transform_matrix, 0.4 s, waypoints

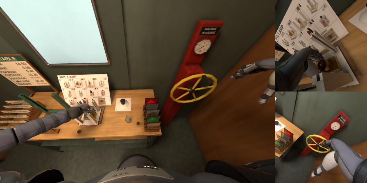R 330 -400 532, 0 0 -100, 100 0 0, 96, tips 15 -12 123, 21 106 124, 4 106 125, -13 107 122, -28 104 102. L 496 386 84, -2 13 -99, -99 -14 0, 44, tips 14 -16 124, 24 -75 125, 6 -75 125, -10 -40 64, -21 -40 58. Base. Camera 127 -3 769, 65 -3 -76, -5 -100 0
right matrix: 0.000 1.000 0.000 0.330 1.000 0.000 0.000 -0.400 0.000 0.000 -1.000 0.532; gripper: 0.096; thumb: 0.015 -0.012 0.123; index: 0.021 0.106 0.124; middle: 0.004 0.106 0.125; ring: -0.013 0.107 0.122; little: -0.028 0.104 0.102
left matrix: 0.140 -0.990 -0.019 0.496 -0.981 -0.142 0.134 0.386 -0.136 0.000 -0.991 0.084; gripper: 0.044; thumb: 0.014 -0.016 0.124; index: 0.024 -0.075 0.125; middle: 0.006 -0.075 0.125; ring: -0.010 -0.040 0.064; little: -0.021 -0.040 0.058
base: 0.000 0.000 0.000

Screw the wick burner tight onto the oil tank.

left matrix: 0.436 -0.898 -0.057 0.497 -0.890 -0.439 0.125 0.385 -0.137 -0.003 -0.991 0.085; gripper: 0.024; thumb: 0.015 -0.029 0.123; index: 0.023 -0.071 0.125; middle: 0.006 -0.070 0.124; ring: -0.010 -0.040 0.063; little: -0.021 -0.039 0.057
